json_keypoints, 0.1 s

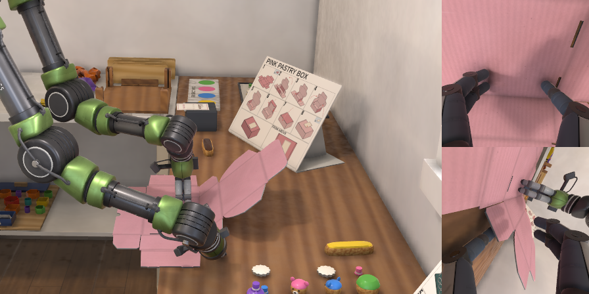R 594 -154 915, 3 97 -23, -47 22 85, 60, tips 0 -39 145, 12 38 147, -12 38 147. L 528 44 880, 8 -2 -100, 1 100 -2, 84, tips 0 51 145, 12 -50 147, -12 -49 147. Base. Camera 555 -1640 1690, 4 93 -36, 100 -3 3
{"right": {"points": [589.9, -270.5, 942.0, 612.8, -162.3, 880.7, 575.2, -145.1, 948.7], "thumb": [0.0, -39.0, 145.3], "index": [11.5, 37.6, 146.6], "middle": [-11.5, 37.6, 146.6]}, "left": {"points": [518.8, 46.2, 999.3, 528.3, 95.8, 878.8, 527.7, -7.8, 880.6], "thumb": [0.0, 51.1, 145.5], "index": [11.5, -49.8, 146.8], "middle": [-11.5, -49.4, 146.8]}, "base": [0.0, 0.0, 0.000]}

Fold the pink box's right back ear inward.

{"right": {"points": [569.1, -263.9, 958.5, 599.9, -161.3, 891.3, 569.8, -137.4, 961.4], "thumb": [0.0, -38.4, 145.3], "index": [11.5, 37.9, 146.7], "middle": [-11.5, 37.9, 146.7]}, "left": {"points": [516.0, 45.9, 986.7, 524.7, 96.6, 866.4, 525.2, -7.7, 867.7], "thumb": [0.0, 49.4, 145.7], "index": [11.5, -54.8, 146.9], "middle": [-11.5, -50.4, 146.7]}, "base": [0.1, -0.1, 0.000]}
